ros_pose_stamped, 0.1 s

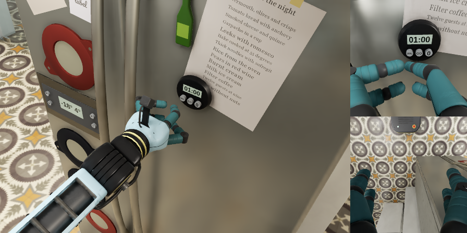R 349 40 1522, 0 0 -100, 0 100 0, 112, tips 19 -66 131, 19 66 131, -19 66 131, -19 -66 131. L 563 523 1420, 99 5 -13, 4 -100 -4, 0, tips 2 1 132, 19 -13 105, -19 -12 106, -19 13 106. Camera 102 257 1876, 65 36 -67, 53 -85 5
right_pose: {position: {x: 0.3487, y: 0.0400, z: 1.5223}, orientation: {x: 0.000, y: -1.000, z: 0.001, w: 0.002}}
right_gripper: {position: 0.1117}
right_thumb: {thumb_x: 0.0186, thumb_y: -0.0658, thumb_z: 0.1312}
right_index: {index_x: 0.0186, index_y: 0.0657, index_z: 0.1312}
right_middle: {middle_x: -0.0186, middle_y: 0.0657, middle_z: 0.1312}
right_ring: {ring_x: -0.0186, ring_y: -0.0657, ring_z: 0.1312}
left_pose: {position: {x: 0.5629, y: 0.5227, z: 1.4205}, orientation: {x: -0.753, y: -0.001, z: -0.658, w: 0.029}}
left_gripper: {position: 0.0000}
left_thumb: {thumb_x: 0.0018, thumb_y: 0.0008, thumb_z: 0.1320}
left_index: {index_x: 0.0186, index_y: -0.0128, index_z: 0.1055}
left_middle: {middle_x: -0.0186, middle_y: -0.0124, middle_z: 0.1056}
left_ring: {ring_x: -0.0186, ring_y: 0.0128, ring_z: 0.1056}

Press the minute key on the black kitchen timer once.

right_pose: {position: {x: 0.3458, y: 0.0399, z: 1.5230}, orientation: {x: 0.000, y: -1.000, z: 0.001, w: 0.000}}
left_pose: {position: {x: 0.5092, y: 0.5228, z: 1.4218}, orientation: {x: -0.753, y: -0.001, z: -0.657, w: 0.028}}
left_thumb: {thumb_x: 0.0008, thumb_y: -0.0006, thumb_z: 0.1328}
left_middle: {middle_x: -0.0186, middle_y: -0.0127, middle_z: 0.1062}
left_ring: {ring_x: -0.0186, ring_y: 0.0131, ring_z: 0.1058}
